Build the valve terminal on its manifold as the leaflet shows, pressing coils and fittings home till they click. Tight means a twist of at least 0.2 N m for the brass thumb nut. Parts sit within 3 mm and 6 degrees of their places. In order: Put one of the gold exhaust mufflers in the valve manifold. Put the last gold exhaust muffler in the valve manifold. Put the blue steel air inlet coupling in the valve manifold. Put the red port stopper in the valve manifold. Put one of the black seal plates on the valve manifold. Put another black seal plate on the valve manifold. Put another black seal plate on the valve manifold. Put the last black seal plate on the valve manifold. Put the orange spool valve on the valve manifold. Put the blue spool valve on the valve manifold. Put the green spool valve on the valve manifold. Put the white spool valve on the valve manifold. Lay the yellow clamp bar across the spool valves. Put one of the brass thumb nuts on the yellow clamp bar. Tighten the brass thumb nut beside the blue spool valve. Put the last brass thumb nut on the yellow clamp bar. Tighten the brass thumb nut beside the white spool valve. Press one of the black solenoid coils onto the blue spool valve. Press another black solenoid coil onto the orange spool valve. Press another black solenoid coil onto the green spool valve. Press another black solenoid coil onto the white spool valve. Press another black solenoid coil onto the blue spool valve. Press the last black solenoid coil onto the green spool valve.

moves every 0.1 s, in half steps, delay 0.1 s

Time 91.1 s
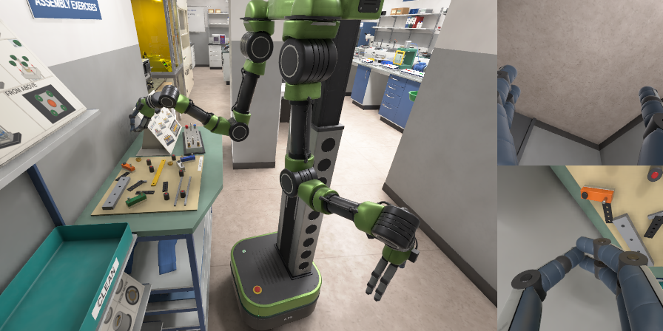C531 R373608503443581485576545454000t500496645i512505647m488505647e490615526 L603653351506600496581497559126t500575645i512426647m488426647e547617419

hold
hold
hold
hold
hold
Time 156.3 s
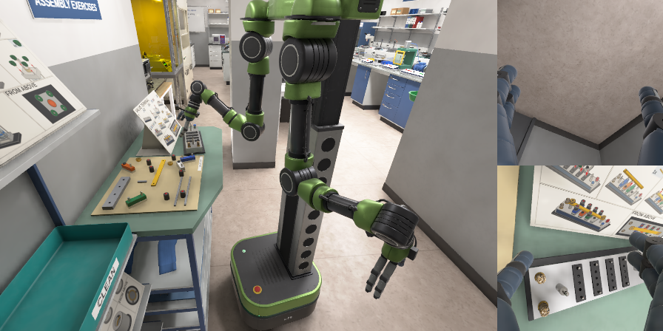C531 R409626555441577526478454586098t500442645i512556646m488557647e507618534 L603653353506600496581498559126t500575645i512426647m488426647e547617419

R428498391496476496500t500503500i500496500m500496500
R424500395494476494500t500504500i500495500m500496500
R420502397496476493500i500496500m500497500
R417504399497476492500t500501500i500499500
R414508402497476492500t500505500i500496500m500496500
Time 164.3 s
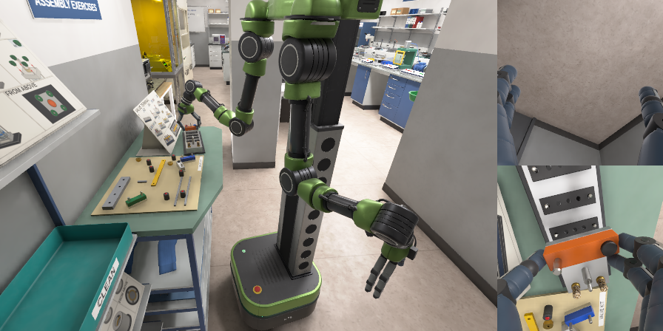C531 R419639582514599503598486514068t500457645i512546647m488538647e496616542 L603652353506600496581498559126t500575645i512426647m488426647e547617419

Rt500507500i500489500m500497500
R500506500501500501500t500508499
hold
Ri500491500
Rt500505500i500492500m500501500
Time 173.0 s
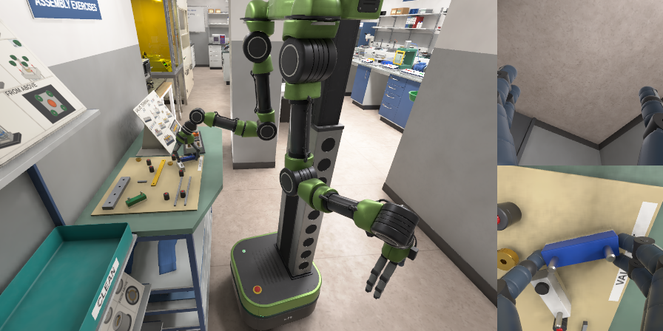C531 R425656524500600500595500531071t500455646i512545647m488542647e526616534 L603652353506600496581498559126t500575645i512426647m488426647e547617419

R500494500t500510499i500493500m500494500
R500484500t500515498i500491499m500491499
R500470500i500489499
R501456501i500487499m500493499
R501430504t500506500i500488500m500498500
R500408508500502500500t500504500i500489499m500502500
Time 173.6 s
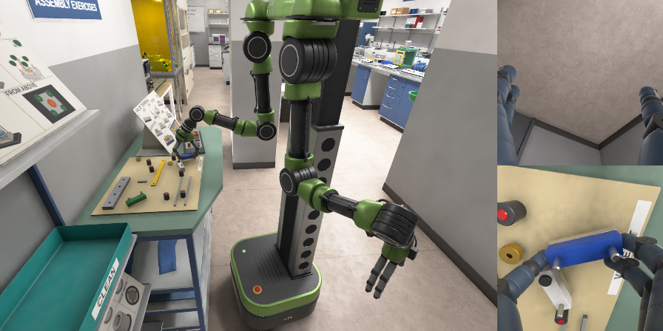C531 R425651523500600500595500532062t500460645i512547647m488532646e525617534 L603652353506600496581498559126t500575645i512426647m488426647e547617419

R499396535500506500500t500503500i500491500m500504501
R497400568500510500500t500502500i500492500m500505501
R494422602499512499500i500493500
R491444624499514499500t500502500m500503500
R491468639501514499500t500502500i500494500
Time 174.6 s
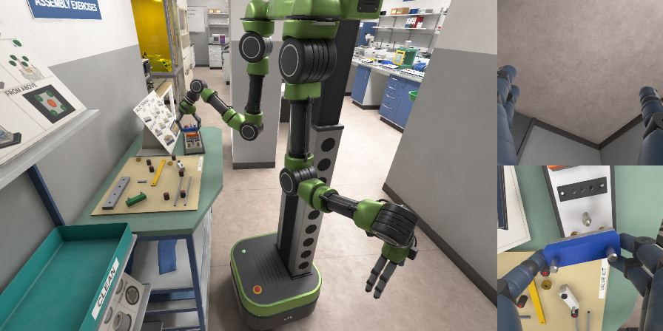C531 R422630564500600499599500517067t500457645i512546647m488537646e506617535 L603652353506600496581498559126t500575645i512426647m488426647e547617419

R499576547t500506500i500492500
R500568520t500505500i500493500m500501500
R500544506t500503500i500494500
Rm500502500
Rt500503500
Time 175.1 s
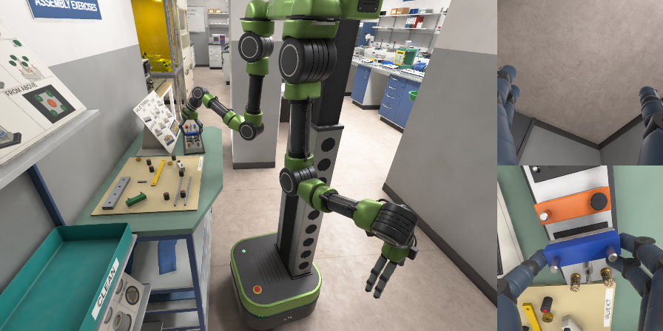C531 R422643572500600500599500514066t500458646i512546647m488536646e508618534 L603652353506600496581498559126t500575645i512426647m488426647e547617419

hold
Rt500505500i500491500m500499500
Rt500506499i500491499
R501502499m500498500
R500506500500502503500i500492499
R500510500t500505500i500493500m500499500
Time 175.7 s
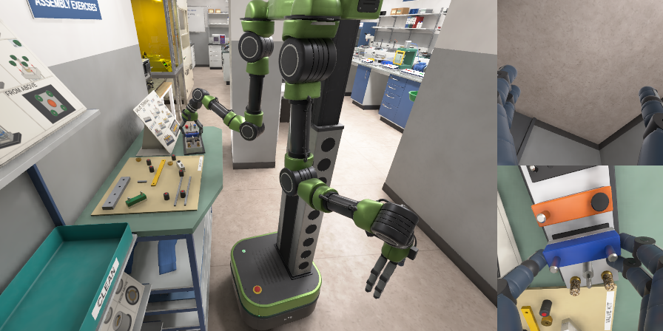C531 R422644572500600500599500514066t500458645i512546647m488536647e509618534 L603652353506600496581498559126t500575645i512426647m488426647e547617419

R500510500t500503500m500501500
R501510501i500494500m500502500
R501510501t500502500
R501512501m500502500
R500514500
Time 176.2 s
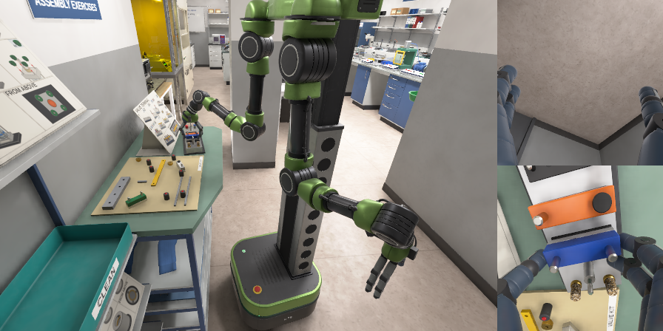C531 R421646572499600500599501513067t500457646i512546647m488537646e510618533 L603652353506600496581498559126t500575645i512426647m488426647e547617419

R500512500t500504500i500492500m500499500
Rt500506500i500491500m500498500
Ri500490500
Ri500492500
Rt500505500i500493500
Rt500504500m500501500
Rt500502500i500495500
Rt500501500i500498500
Rt500499500i500501500
Rt500498500i500502500m500502500
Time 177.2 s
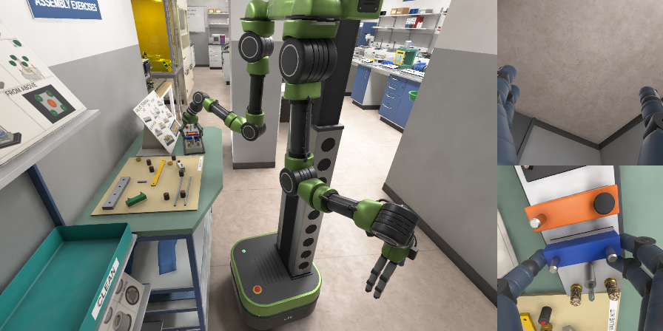C531 R421648572499600500599501513069t500456646i512548647m488537646e510618533 L603652353506600496581498559126t500575645i512426647m488426647e547617419

Rt500497500i500503500m500504500
Rt500496500i500504500m500505500
R501500501t500494500i500506500m500512500
Ri500503500m500510500
Ri500499500
Ri500497500
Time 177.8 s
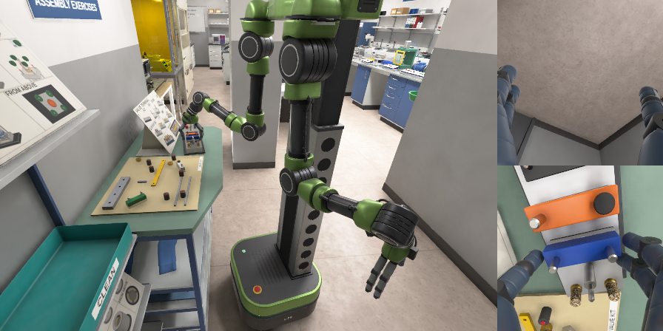C531 R421648572499600500599501513083t500450646i512552647m488548647e510618533 L603652353506600496581498559126t500575645i512426647m488426647e547617419

R501498501
R501486501
R501470501
R501446501
R499428493
R492430458501492499500
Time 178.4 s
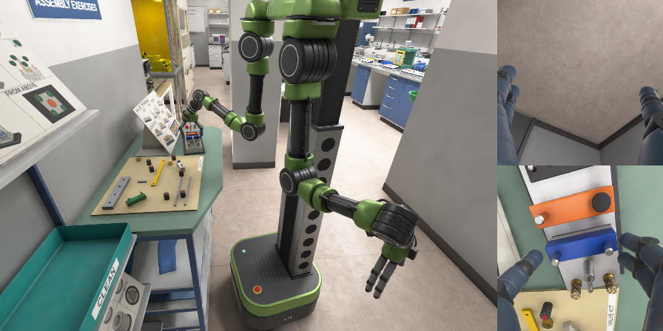C531 R422642572499600500599501513082t500450646i512550647m488549647e508618534 L603652353506600496581498559126t500575645i512426647m488426647e547617419

R482444417500484497500
R475464384500478494500
R470478368500476494500
R470486363499476496500
R470492360499476496500
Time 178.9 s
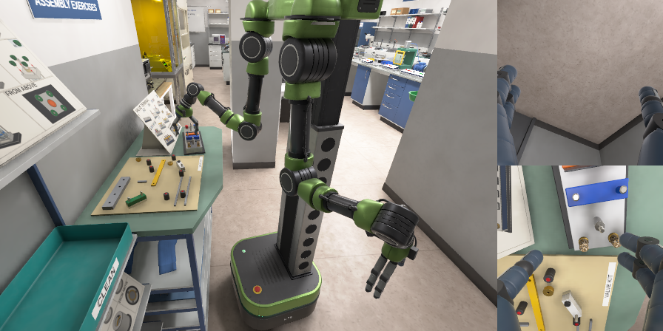C531 R417633553502600501597498525082t500450646i512550647m488549647e505617534 L603652353506600496581498559126t500575645i512426647m488426647e547617419

R470494360499476496500
R470496360499476496500
R469498361499476496500
R469498361500476497500
R469500361500474497500
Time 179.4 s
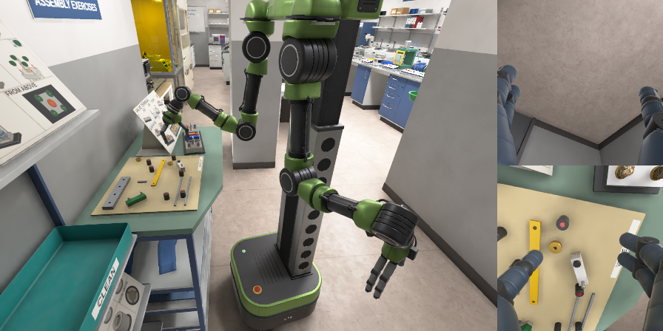C531 R410632523505600502591495541082t500450646i512550647m488549647e498617532 L603652353506600496581498559126t500575645i512426647m488426647e547617419

R470500360500474497500
R470500360499476496500
R470502360499476496500
R470504360500476497500
R470504363500474497500
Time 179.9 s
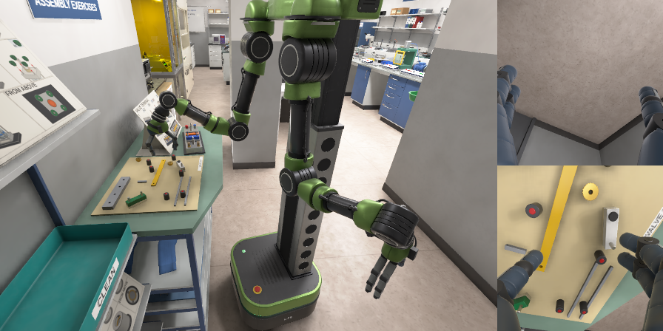C531 R404632494507600505582491557082t500450646i512550647m488549647e486614524 L603652353506600496581498559126t500575645i512426647m488426647e547617419

R470506363500474497500
R470506363500476497500
R472510361500476497500
R472512361500476497500
R470518363500476497500
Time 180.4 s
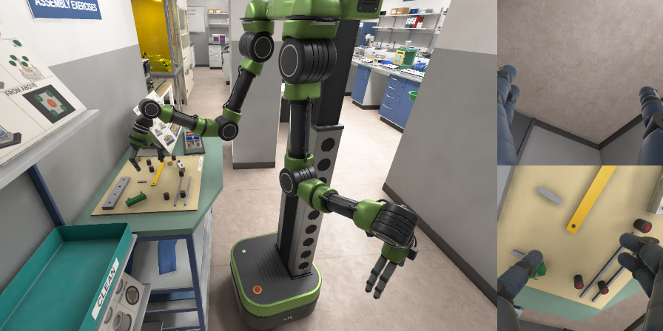C531 R397634464509599508570488571082t500450646i512550647m488549647e473607511 L603652353506600496581498559126t500575645i512426647m488426647e547617419

R470524368500476497500
R475536384501476499500
R480544409500480500500
R487536445
R494520475499494501500
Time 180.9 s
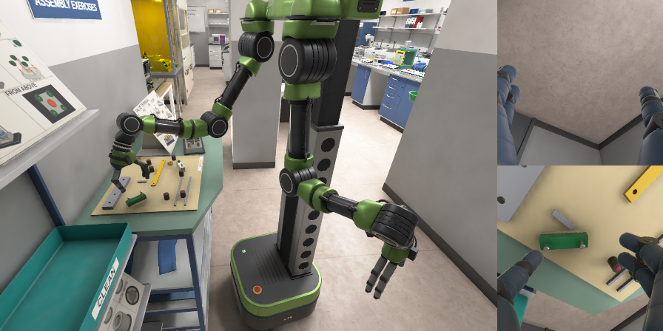C531 R392641439510599511557485581082t500450646i512550647m488549647e464598498 L603652353506600496581498559126t500575645i512426647m488426647e547617419

hold
hold
hold
hold
R500506506t500498500i500502500m500502500
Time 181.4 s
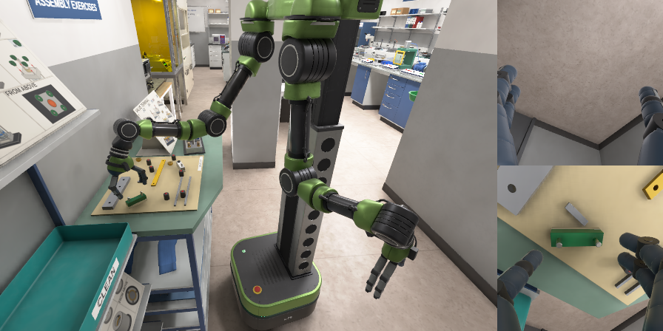C531 R391643437509599511556486582082t500450646i512550647m488549647e464597497 L603652353506600496581498559126t500575645i512426647m488426647e547617419

R499514510497502500500
R499532510m500502500
R501548507
R501552504
R503546503
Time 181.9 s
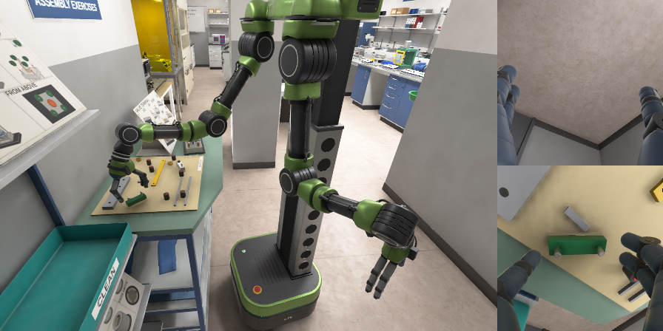C531 R391650438510599510556487582086t500448646i512551647m488551647e465598499 L603652353506600496581498559126t500575645i512426647m488426647e547617419

R501534501
R501526501
R501518501
R500512503
hold
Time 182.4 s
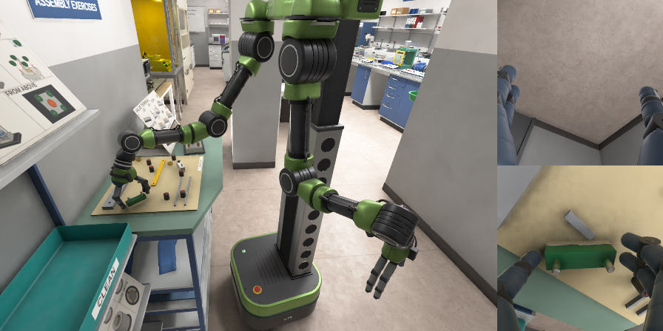C531 R391656438509599510556487582086t500448646i512551647m488551647e465598499 L603652353506600496581498559126t500575645i512426647m488426647e547617419

R500502503
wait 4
R503498503
hold
hold
R503498503
hold
hold
hold
Rt500508500i500492500m500495500
R501500501t500510500i500490500
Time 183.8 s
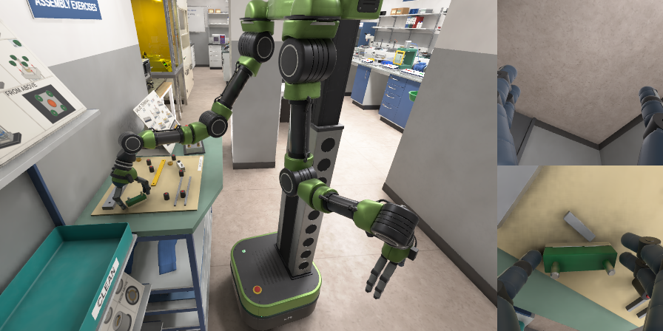C531 R391656438509599510556487582086t500448646i512551647m488551647e465599499 L603652353506600496581498559126t500575645i512426647m488426647e547617419

Rt500504500i500495500m500495500
Rt500499500i500495500m500495500
Rt500500499i500499500m500499500
Rt500506499i500496500m500496500
Rt500512499i500493500m500493500
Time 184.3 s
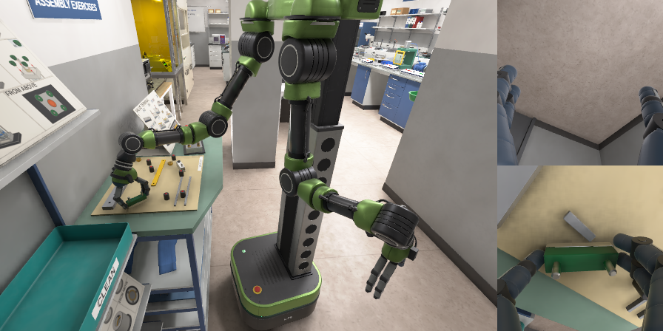C531 R391656438509599510556487582072t500455645i512542647m488546646e465599499 L603652353506600496581498559126t500575645i512426647m488426647e547617419

Rt500515499i500490499m500489500
R500492503t500512499
R501484504t500512499i500494499m500487499
R501470504t500507499i500499500m500489499
R503456503t500505500i500502501m500490500
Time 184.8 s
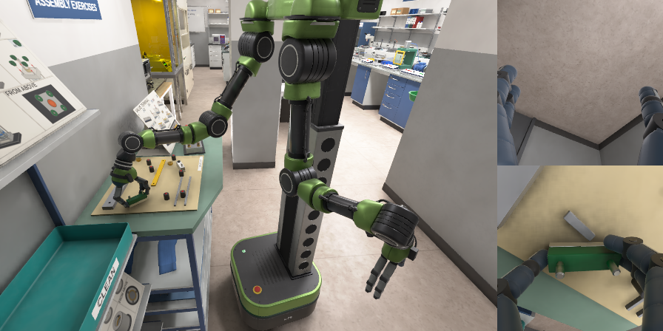C531 R391654438509599510556487582063t500460645i512532646m488548647e465599499 L603652353506600496581498559126t500575645i512426647m488426647e547617419

R501432504500502500500t500503500i500504501m500491500
R503412511t500503500m500492500
R508408545500506500500t500502500i500503500m500493500
R513418583501510499500i500503500m500494500
R518438617501514499500t500502500
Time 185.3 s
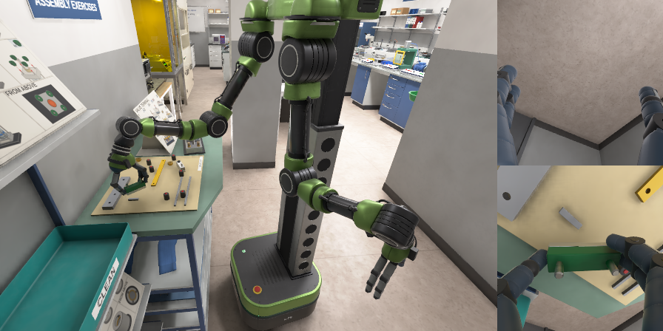C531 R392639444509599509559487580067t500458646i512537647m488547647e466600502 L603653353506600496581498559126t500575645i512426647m488426647e547617419

R520456633501514499500t500504500i500501500m500493500
R524470640501514499500t500505500i500498500m500490500
R524478643501514499500t500507499i500497499m500489499
R524482643501514499500
R522486644501514499500i500498500m500492500
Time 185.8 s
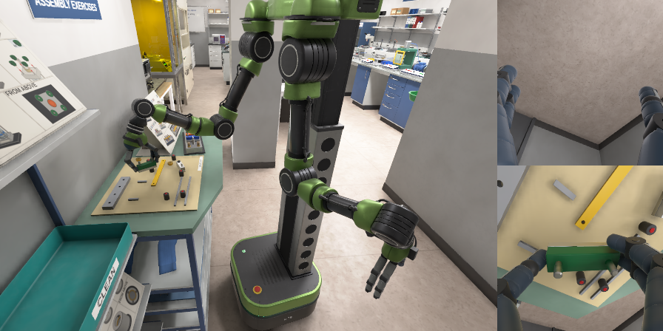C531 R396631472510599508567487573066t500458645i512535646m488546647e474608515 L603652353506600496581498559126t500575645i512426647m488426647e547617419

R522488644501514499500t500505500i500501501m500493500
R522490644501514499500t500504500
R522492644501514499500t500503500i500502500m500494500
R524494643501514499500t500503500i500502500
R524494643501514499500
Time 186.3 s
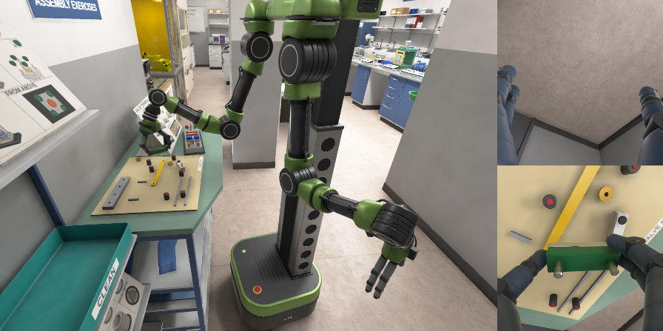C531 R401630502511599507574487566067t500458645i512537647m488547647e481613526 L603652353506600496581498559126t500575645i512426647m488426647e547617419

R524494643500514500500t500504500
R524496643500514500500t500505500i500499500m500491500
R524498643501514499500t500506500i500498500m500490500
R524498643501514499500
R522498641501514499500m500492500
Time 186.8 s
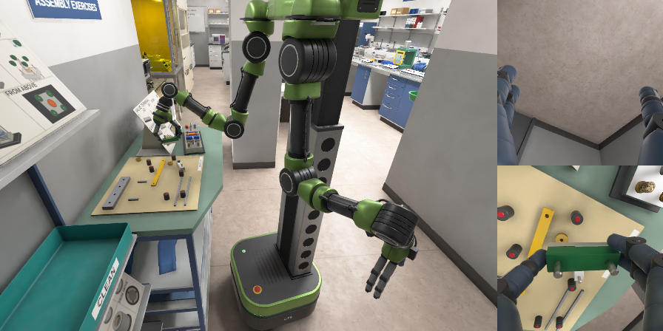C531 R405629531512599506580487558067t500457646i512536647m488546647e487615534 L603652353506600496581498559126t500575645i512426647m488426647e547617419

R522500641503514500500
R522500641503514500500t500505500m500493500
R525500641500514500500i500501500
R525502641500514500500t500504500m500494500
R525504641500514500500
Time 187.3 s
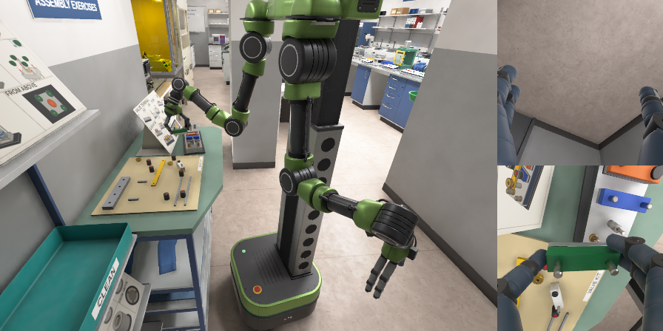C531 R410629561513599504586487550067t500457646i512536647m488546647e488614541 L603652353506600496581498559126t500575645i512426647m488426647e547617419

R522506641503514500500
R522508641503514500500t500505500m500491500
R522514636503514500500t500506499i500499499
R520536613501512499500
R514556582501510499500i500499500
